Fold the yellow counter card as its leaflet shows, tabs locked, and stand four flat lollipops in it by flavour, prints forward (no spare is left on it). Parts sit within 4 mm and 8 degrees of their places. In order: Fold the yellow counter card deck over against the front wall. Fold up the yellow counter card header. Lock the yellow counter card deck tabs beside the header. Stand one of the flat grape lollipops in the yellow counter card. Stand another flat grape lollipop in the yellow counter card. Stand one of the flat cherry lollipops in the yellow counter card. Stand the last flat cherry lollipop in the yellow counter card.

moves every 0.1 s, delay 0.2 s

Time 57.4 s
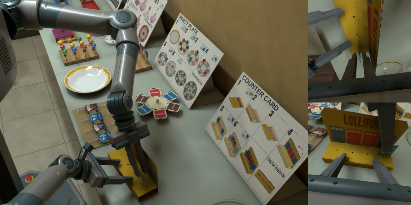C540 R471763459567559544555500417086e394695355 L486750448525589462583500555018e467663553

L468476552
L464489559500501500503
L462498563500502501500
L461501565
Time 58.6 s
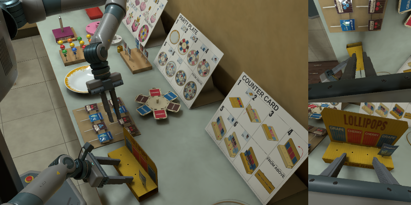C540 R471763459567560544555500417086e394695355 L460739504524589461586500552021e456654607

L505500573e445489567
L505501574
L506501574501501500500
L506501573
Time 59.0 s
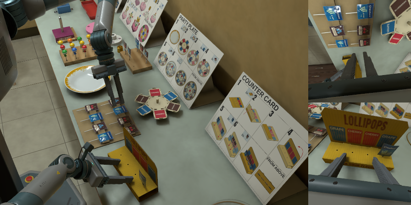C540 R471763459567560544555500417086e394695355 L461739528522590461587500550024e440650631

L507501573501502500500e433507548
L506501573
L506501574501502500500
L506500573
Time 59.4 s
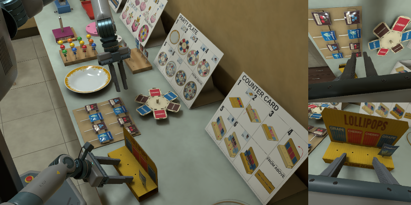C540 R471763459567560544555500417086e394695355 L463739552522590461587500549024e418649649

L506500573501502500500
L506500573
L506500573501502500500
L507500573501502500503
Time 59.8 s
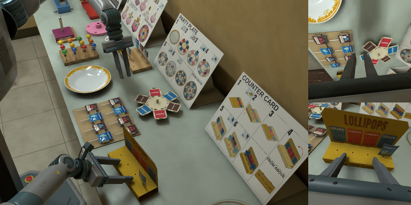C540 R471763459567560544555500417086e394695355 L465740576521590461588500547024e397653660

L507500573
L507500573
L506501573501501500500
L505501573501502500500
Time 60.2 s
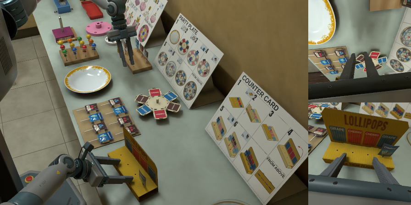C540 R471763459567560544555500417086e394695355 L467740600520590461589500545027e382655664

L506500573e488504501
L506500573e494504500
L507500573501501500503e500503499
L506500573501501500500
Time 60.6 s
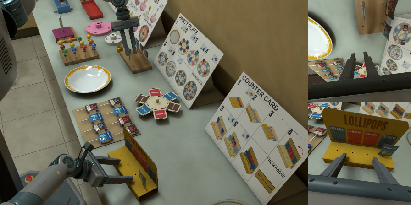C540 R471763459567560544555500417086e394695355 L468741624519590461590500544027e375656665

L506500573501502500500
L506500572
L506500569
L506500563502501500500
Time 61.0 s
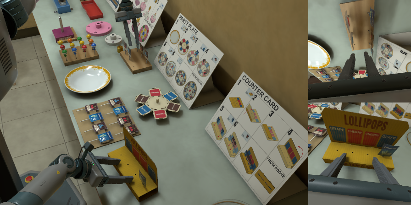C540 R471763459567560544555500417086e394695355 L470741648518590460591500542030e376657665

L504500550502501500500
L503499535
L501499519
hold
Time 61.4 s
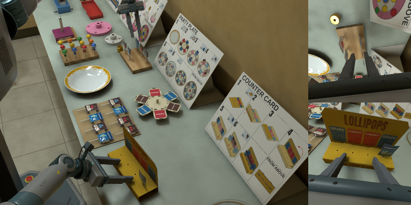C540 R471763459567560544555500417086e394695355 L472741668518590460591500541030e384655663

hold
hold
hold
hold
hold
